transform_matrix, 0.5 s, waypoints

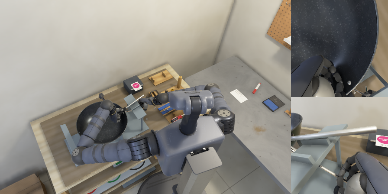R 511 88 90, -22 60 -77, 95 31 -3, 0, tips 18 42 105, 19 56 107, 7 45 63, -11 43 56, -22 42 51. L 475 208 166, 24 -80 -55, 8 -54 84, 0, tips 18 -36 106, 19 -53 107, 7 -45 66, -10 -41 59, -22 -41 53. Base. Camera -417 386 1478, 58 -22 -78, -33 -94 2
right matrix: -0.227 0.949 -0.220 0.511 0.738 0.315 0.597 0.088 0.636 -0.027 -0.771 0.090; gripper: 0.000; thumb: 0.018 0.042 0.105; index: 0.019 0.056 0.107; middle: 0.007 0.045 0.063; ring: -0.011 0.043 0.056; little: -0.022 0.042 0.051
left matrix: 0.967 0.082 0.241 0.475 0.246 -0.543 -0.803 0.208 0.065 0.836 -0.545 0.166; gripper: 0.000; thumb: 0.018 -0.036 0.106; index: 0.019 -0.053 0.107; middle: 0.007 -0.045 0.066; ring: -0.010 -0.041 0.059; little: -0.022 -0.041 0.053
base: 0.000 0.000 0.000

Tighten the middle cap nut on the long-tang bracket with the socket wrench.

right matrix: -0.172 0.859 -0.483 0.510 0.759 0.428 0.491 0.086 0.628 -0.282 -0.725 0.092; thumb: 0.022 0.064 0.089; index: 0.028 0.025 0.075; ring: -0.010 0.043 0.056
left matrix: 0.962 -0.096 0.254 0.475 0.154 -0.579 -0.801 0.207 0.224 0.810 -0.542 0.165; thumb: 0.018 -0.038 0.106; index: 0.020 -0.051 0.106; ring: -0.011 -0.041 0.058; little: -0.021 -0.041 0.053
